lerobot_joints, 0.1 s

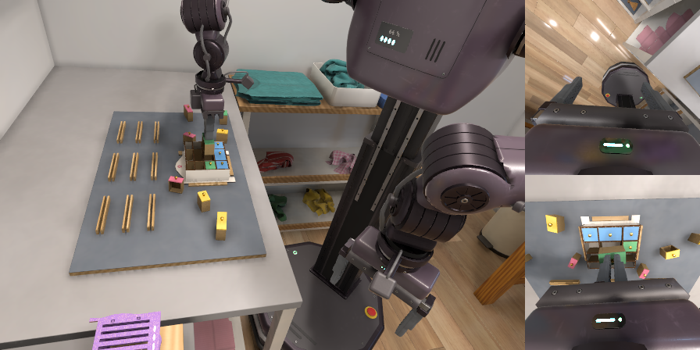R joints 76 88 -99 128 -72 -14 158, 304 -345 123, 0 0 -100, 51 86 0, 6. L joints 82 46 -103 110 -75 -11 153, 406 176 111, 0 0 -100, 0 -100 0, 110. Torso joints 805. Base. Camera 771 192 564, -63 -47 -62, -67 73 14
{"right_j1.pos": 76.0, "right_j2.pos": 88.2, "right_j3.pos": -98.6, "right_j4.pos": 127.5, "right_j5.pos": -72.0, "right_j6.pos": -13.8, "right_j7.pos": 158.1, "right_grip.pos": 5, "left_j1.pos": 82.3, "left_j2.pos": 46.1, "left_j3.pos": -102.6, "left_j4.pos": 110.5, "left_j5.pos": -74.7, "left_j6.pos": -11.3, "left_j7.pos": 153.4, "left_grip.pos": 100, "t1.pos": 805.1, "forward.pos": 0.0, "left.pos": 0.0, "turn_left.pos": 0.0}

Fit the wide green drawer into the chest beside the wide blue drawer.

{"right_j1.pos": 74.7, "right_j2.pos": 88.7, "right_j3.pos": -99.3, "right_j4.pos": 127.2, "right_j5.pos": -70.2, "right_j6.pos": -14.7, "right_j7.pos": 160.3, "right_grip.pos": 0, "left_j1.pos": 82.3, "left_j2.pos": 46.1, "left_j3.pos": -102.6, "left_j4.pos": 110.4, "left_j5.pos": -74.7, "left_j6.pos": -11.3, "left_j7.pos": 153.4, "left_grip.pos": 100, "t1.pos": 805.1, "forward.pos": 0.0, "left.pos": 0.1, "turn_left.pos": 0.0}
